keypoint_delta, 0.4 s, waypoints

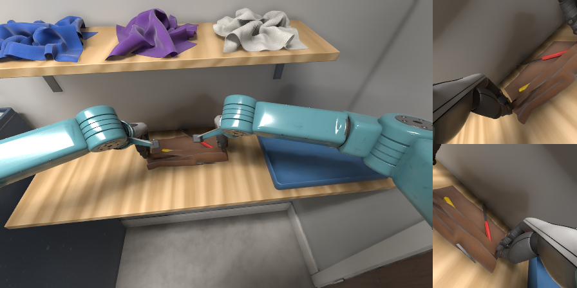R 18 442 401, 0 100 0, -11 0 99, 0, tips 14 43 124, 22 51 126, 4 49 125. L -206 442 369, 0 100 0, 11 0 -99, 0, tips 12 -41 125, 21 -45 124, 7 -50 127. Base. Camera 491, 0 74 67, 100 0 0

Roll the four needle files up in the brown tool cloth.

R500500500500501496499501505t500491500i500509501m500510500 L499493496t506471487i498514493m497510494 B500499500
